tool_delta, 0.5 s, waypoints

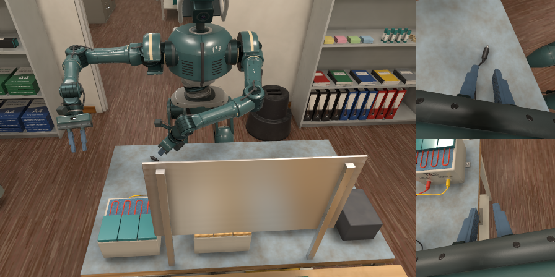R -457 728 810, 15 76 -63, -97 -1 -24, 26. L -173 830 917, -48 83 29, 51 -1 86, 26. Base. Camera 913, 1 64 77, 100 -1 0

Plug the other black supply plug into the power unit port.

R500500500500500500500 L507497583497500508500 B500500500
